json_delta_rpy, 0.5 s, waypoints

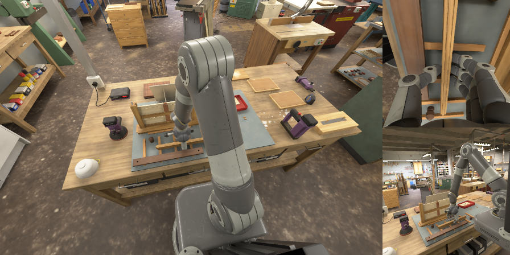R 490 106 51, 9 0 -100, 100 1 9, 17, tips 0 -23 176, 30 18 178, 0 18 179, -30 18 179. Base. Head -11 53. Camera 13 143 847, 59 -11 -80, -19 -98 0

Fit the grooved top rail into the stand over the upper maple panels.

{"arm": {"position": {"x": 0.0, "y": -0.3, "z": 2.1}, "grip": 0.00, "thumb": {"thumb_x": 0.0, "thumb_y": 26.1, "thumb_z": -10.9}, "index": {"index_x": 0.0, "index_y": -11.8, "index_z": -4.6}, "middle": {"middle_x": 0.0, "middle_y": -12.1, "middle_z": -4.6}, "ring": {"ring_x": 0.0, "ring_y": -14.2, "ring_z": -5.1}}}
